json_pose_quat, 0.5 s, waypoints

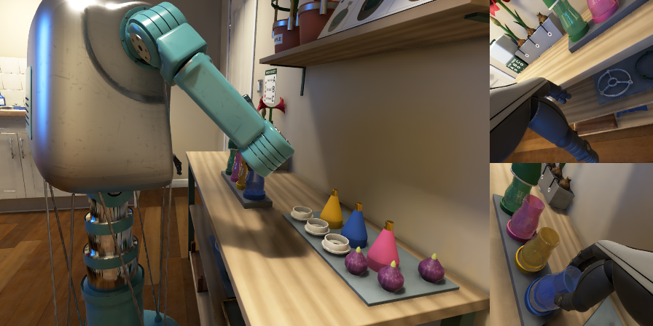R 445 -117 134, 0 0 -100, 99 16 0, 41, tips 15 18 124, 22 73 125, 5 74 125. L 311 302 17, 0 0 -100, -100 0 0, 96, tips 15 12 123, 21 -106 124, 4 -106 125. Base. Camera -186 -795 368, 63 74 -24, 77 -64 5
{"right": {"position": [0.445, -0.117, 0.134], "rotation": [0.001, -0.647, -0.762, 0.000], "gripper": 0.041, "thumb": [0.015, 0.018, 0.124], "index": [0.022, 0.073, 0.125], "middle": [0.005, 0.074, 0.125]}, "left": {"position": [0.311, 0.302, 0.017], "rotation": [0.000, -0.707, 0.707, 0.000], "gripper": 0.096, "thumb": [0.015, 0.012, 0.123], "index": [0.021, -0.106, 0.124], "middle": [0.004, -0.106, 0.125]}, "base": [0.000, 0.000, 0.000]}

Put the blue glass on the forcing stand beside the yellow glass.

{"right": {"position": [0.445, -0.117, 0.120], "rotation": [-0.002, -0.652, -0.758, -0.002], "gripper": 0.027, "thumb": [0.014, 0.018, 0.124], "index": [0.022, 0.072, 0.125], "middle": [0.004, 0.073, 0.125]}, "left": {"position": [0.311, 0.302, 0.018]}, "base": [-0.001, 0.000, 0.000]}
